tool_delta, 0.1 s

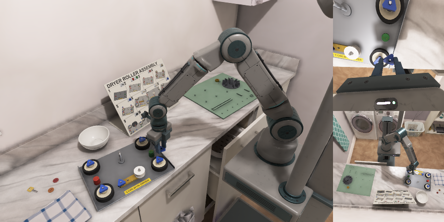R -51 732 732, 1 100 1, 62 -1 78, 30. Base. Camera 821, -2 59 81, 100 4 0

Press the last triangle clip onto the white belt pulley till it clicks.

R509442498501501489470 B500500500
